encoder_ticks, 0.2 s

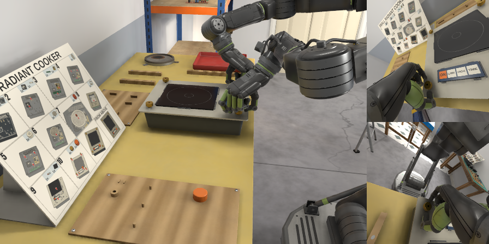R joints 81 18 -93 60 117 -100 -121, 468 -100 67, 0 0 -100, -96 27 0, 20, tips 16 22 106, 17 72 108, 6 43 74, -10 40 66, -21 39 59. L joints 77 31 -95 114 40 -96 109, 467 108 69, 1 0 -100, -91 -41 0, 20, tips 17 -22 106, 17 -71 107, 6 -44 74, -10 -40 66, -21 -39 60. Torso joints 353. Base. Camera 462 985 506, 17 -87 -47, -98 -19 0
2967,2252,989,2734,3375,913,668,20,16,22,106,17,72,108,6,43,74,-10,40,66,-21,39,59,2927,2402,965,3349,2498,955,3288,20,17,-22,106,17,-71,107,6,-44,74,-10,-40,66,-21,-39,60,353,0,0,2048

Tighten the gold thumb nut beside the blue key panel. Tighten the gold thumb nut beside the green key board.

2970,2238,981,2722,3367,897,640,20,16,22,106,16,72,108,6,44,73,-10,40,66,-21,39,59,2924,2390,968,3339,2507,931,3312,20,17,-23,106,17,-71,107,6,-44,74,-10,-40,65,-22,-40,59,353,0,0,2048
